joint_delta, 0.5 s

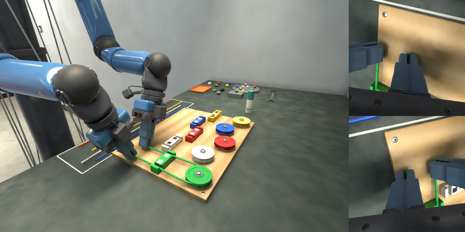R joints -14 26 63 22 -84 9, 570 -7 33, -1 39 -92, -6 92 39, 4. L joints -9 21 70 22 -85 12, 566 53 32, 4 -39 -92, -6 92 -39, 4. Torso joints 732. Camera 920 -237 319, -58 70 -42, 78 62 -4

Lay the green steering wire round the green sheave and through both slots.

R500501498500500500515 L500501499500499500515
